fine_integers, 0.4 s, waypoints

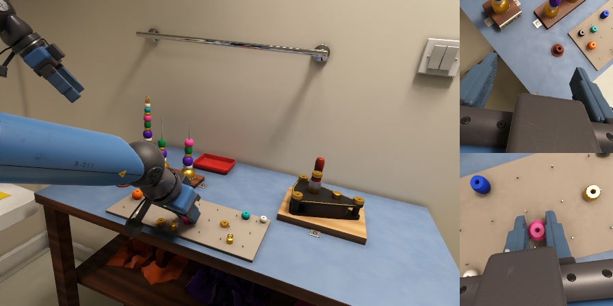R 415 -266 31, 64 -4 -76, -5 -100 0, 24. L 464 120 239, 45 -45 -77, -70 -71 0, 94. Camera -67 -547 399, 86 35 -36, 41 -91 10
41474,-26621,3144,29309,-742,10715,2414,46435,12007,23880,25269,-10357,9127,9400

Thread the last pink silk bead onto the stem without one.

42007,-26013,4433,29313,-749,10714,11,46416,12007,23911,25268,-10357,9129,9400
